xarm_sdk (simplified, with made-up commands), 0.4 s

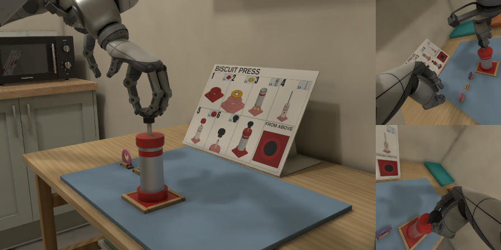R 541 5 218, 0 0 -100, 49 -87 0, 30, tips 15 28 134, 25 74 135, 6 73 136, -11 68 131. L 561 277 275, 0 0 -100, -87 50 0, 14, tips 16 -35 134, 25 -66 135, 7 -66 135, -11 -66 131. Camera 158 -695 365, 55 80 -23, 82 -57 -2
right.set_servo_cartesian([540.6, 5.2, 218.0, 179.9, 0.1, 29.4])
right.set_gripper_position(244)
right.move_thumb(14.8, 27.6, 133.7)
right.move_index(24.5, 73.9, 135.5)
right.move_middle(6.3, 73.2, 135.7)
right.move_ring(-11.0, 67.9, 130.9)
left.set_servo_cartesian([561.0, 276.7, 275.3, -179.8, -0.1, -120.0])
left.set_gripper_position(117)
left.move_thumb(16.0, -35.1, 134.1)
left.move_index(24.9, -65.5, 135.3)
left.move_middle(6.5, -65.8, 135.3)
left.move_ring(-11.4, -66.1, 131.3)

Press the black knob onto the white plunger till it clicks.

right.set_servo_cartesian([541.0, 4.7, 202.7, 179.8, 0.2, 29.7])
right.set_gripper_position(121)
right.move_thumb(17.3, 63.3, 120.1)
right.move_index(22.5, 51.2, 127.8)
right.move_middle(6.2, 59.7, 130.5)
right.move_ring(-11.0, 67.8, 130.8)
left.set_servo_cartesian([560.8, 276.5, 275.6, -179.9, -0.1, -120.0])
left.set_gripper_position(120)
left.move_thumb(15.9, -35.3, 134.1)
left.move_middle(6.5, -65.3, 135.5)
left.move_ring(-11.4, -66.7, 131.3)
